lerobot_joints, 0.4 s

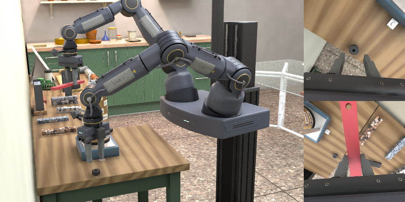R joints 6 30 -9 77 -16 69 -36, 522 -360 252, 0 0 -100, 46 -89 0, 27. L joints -2 67 13 63 -38 60 -42, 607 103 69, 0 0 -100, -95 -31 0, 43. Torso joints 528. Base. Camera 1042 1254 589, -49 -84 -25, -86 51 -2
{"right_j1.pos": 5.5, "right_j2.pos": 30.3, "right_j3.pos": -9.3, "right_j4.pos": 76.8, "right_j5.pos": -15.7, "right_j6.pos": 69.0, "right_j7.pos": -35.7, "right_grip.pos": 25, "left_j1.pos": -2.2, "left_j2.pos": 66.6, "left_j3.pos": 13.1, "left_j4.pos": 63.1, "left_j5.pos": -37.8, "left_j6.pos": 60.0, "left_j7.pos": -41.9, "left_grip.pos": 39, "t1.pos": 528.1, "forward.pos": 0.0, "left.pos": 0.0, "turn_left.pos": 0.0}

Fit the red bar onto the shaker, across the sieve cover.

{"right_j1.pos": -2.7, "right_j2.pos": 25.6, "right_j3.pos": -4.3, "right_j4.pos": 78.0, "right_j5.pos": -18.8, "right_j6.pos": 76.4, "right_j7.pos": -41.5, "right_grip.pos": 17, "left_j1.pos": -2.2, "left_j2.pos": 66.5, "left_j3.pos": 13.1, "left_j4.pos": 63.1, "left_j5.pos": -37.8, "left_j6.pos": 60.0, "left_j7.pos": -41.9, "left_grip.pos": 39, "t1.pos": 528.2, "forward.pos": 0.0, "left.pos": 0.0, "turn_left.pos": 0.0}
